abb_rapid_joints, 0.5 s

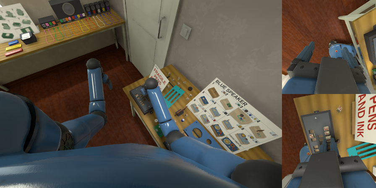R joints -31 17 91 -2 -89 -12, 538 51 859, 30 14 -94, 66 -74 10, 13. L joints 19 21 94 0 -114 -19, 521 368 886, 0 0 -100, 0 -100 0, 94. Torso joints 676. Base. Camera 97 12 1586, 50 9 -86, 17 -98 0
T_ROB_R: MoveAbsJ [-31.0,17.2,91.3,-1.8,-89.1,-11.8], vmax, fine, tool0;
T_ROB_R: g_MoveTo 13.2;
T_ROB_L: MoveAbsJ [19.1,20.5,93.7,0.0,-114.2,-19.1], vmax, fine, tool0;
T_ROB_L: g_MoveTo 94.0;
Set_torso [676.1];
Set_base [0.0,0.0,0.0];

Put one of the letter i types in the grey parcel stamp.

T_ROB_R: MoveAbsJ [-31.0,17.3,90.5,-1.7,-88.2,-11.8], vmax, fine, tool0;
T_ROB_R: g_MoveTo 11.2;
Set_base [0.0,-0.1,0.0];
